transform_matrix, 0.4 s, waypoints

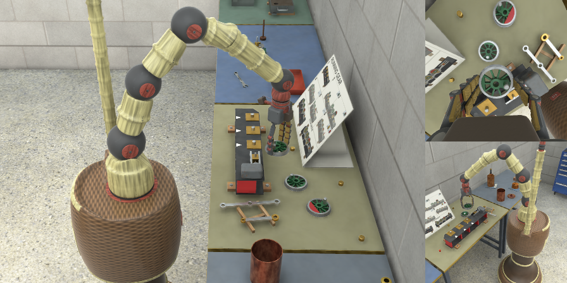R 584 110 170, 0 -1 -100, -71 -70 1, 83. Base. Camera 135 -1421 1345, 11 80 -59, 99 -14 -1
matrix: 0.704 -0.710 -0.003 0.584 -0.710 -0.704 -0.012 0.110 0.007 0.010 -1.000 0.170; gripper: 0.083
base: 0.000 0.000 0.000

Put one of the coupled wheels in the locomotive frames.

matrix: 0.331 -0.944 -0.008 0.564 -0.944 -0.331 -0.011 0.213 0.007 0.011 -1.000 0.187; gripper: 0.069
